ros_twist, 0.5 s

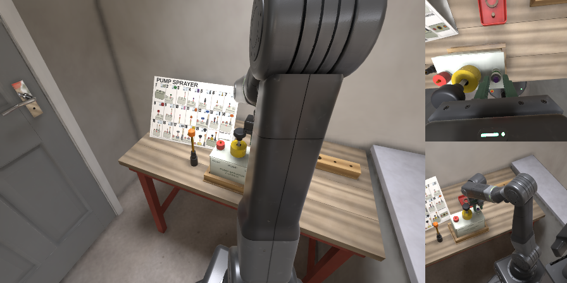R 451 96 184, 0 0 -100, 0 -100 0, 30. Base. Camera -92 34 676, 69 30 -66, 40 -92 0

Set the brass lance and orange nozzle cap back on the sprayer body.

twist: {linear: {x: 0.000, y: 0.016, z: 0.147}, angular: {x: 0.00, y: 0.00, z: 0.23}}
gripper: {position: 0.030}
cmd_vel: {linear: {x: 0.000, y: 0.000}, angular: {z: 0.000}}
